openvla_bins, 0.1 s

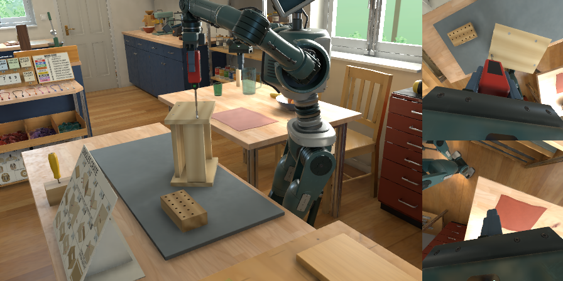R 151 -373 1973, 5 93 36, -88 -13 46, 0. L -63 -256 1355, 2 93 37, 10 -37 92, 42. Base. Camera 737, -5 -93 -37

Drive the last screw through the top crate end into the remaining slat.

128 128 128 128 128 128 0 128 128 128 128 128 128 74 128 128 128
